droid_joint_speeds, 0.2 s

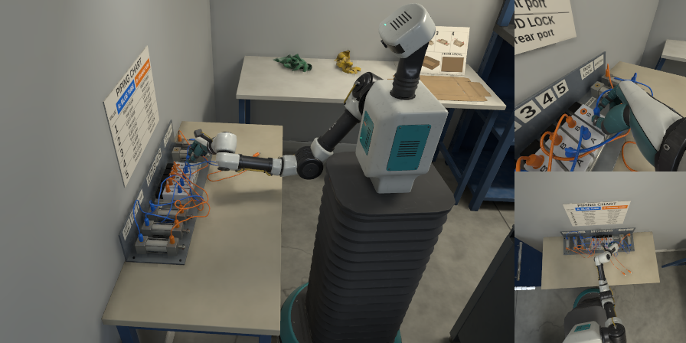R joints 29 -2 72 -43 -61 101, 644 -310 945, 63 3 -78, 16 -98 9, 2, tips 16 34 124, 16 58 125, 7 45 63, -10 43 56, -22 42 50. Torso joints 399. Base. Camera 467 962 1864, -6 -79 -61, -100 6 2

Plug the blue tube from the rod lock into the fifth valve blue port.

[0.01, 0.00, -0.05, -0.03, -0.01, -0.01, 1.00, 0.000, 0.000, 0.000, 0.000, 0.000, 0.000, 0.000, 0.000, 0.000, 0.000, 0.000, 0.000, 0.000, 0.000, 0.000, 0.000, 0.000, 0.000, 0.00]
